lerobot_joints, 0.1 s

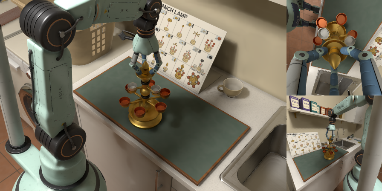R joints 1 -6 108 1 71 10, 360 -6 272, -1 1 -100, 98 -20 -1, 34, tips 0 -25 146, 22 12 146, -22 12 146. Torso joints 291. Base. Camera -315 -627 1014, 53 49 -69, 68 -73 0
{"j1.pos": 1.3, "j2.pos": -6.0, "j3.pos": 108.4, "j4.pos": 0.6, "j5.pos": 71.1, "j6.pos": 9.9, "grip.pos": 24, "thumb_x.pos": 0.0, "thumb_y.pos": -25.4, "thumb_z.pos": 146.3, "index_x.pos": 21.9, "index_y.pos": 12.4, "index_z.pos": 146.3, "middle_x.pos": -21.6, "middle_y.pos": 12.1, "middle_z.pos": 146.2, "t1.pos": 290.9, "forward.pos": 0.0, "left.pos": 0.0, "turn_left.pos": 0.0}

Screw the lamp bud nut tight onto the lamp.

{"j1.pos": 1.1, "j2.pos": -5.9, "j3.pos": 108.3, "j4.pos": 0.3, "j5.pos": 71.2, "j6.pos": -15.8, "grip.pos": 24, "thumb_x.pos": 0.0, "thumb_y.pos": -25.5, "thumb_z.pos": 146.2, "index_x.pos": 21.3, "index_y.pos": 12.2, "index_z.pos": 146.4, "middle_x.pos": -21.7, "middle_y.pos": 12.0, "middle_z.pos": 146.3, "t1.pos": 290.9, "forward.pos": 0.0, "left.pos": 0.1, "turn_left.pos": 0.0}
